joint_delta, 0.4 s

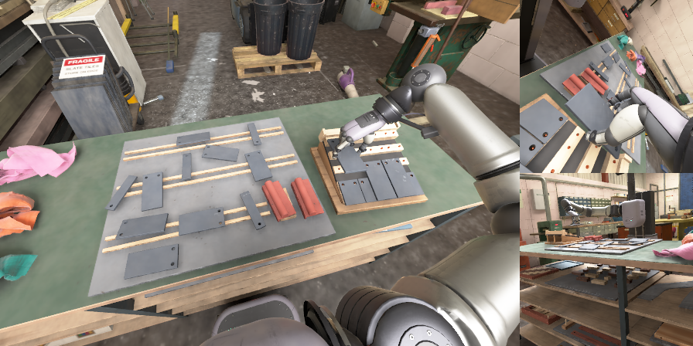R joints 105 84 89 91 -52 -94 -72, 408 -327 971, 1 1 -100, 7 100 1, 35, tips 13 7 105, 12 72 105, 5 37 53, -8 35 47. Torso joints 687. Base. Head -14 53. Camera 123 -21 1352, 59 -15 -80, -25 -97 0

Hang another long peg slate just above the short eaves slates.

R480613458525484502405485t501521497i502480497m500500500r500500500 B500500500
